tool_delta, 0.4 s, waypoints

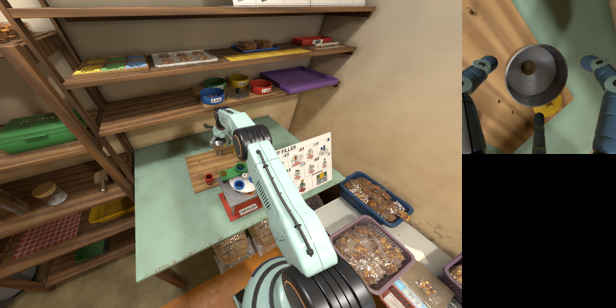R -76 626 781, -13 93 36, 67 -18 72, 121, tips 0 -68 147, 60 34 147, -59 35 147. Base. Head -24 44. Camera 1576, 0 70 72, 100 0 0

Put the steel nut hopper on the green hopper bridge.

R495495540499500500501t500500500i500501500m500500500 E501500
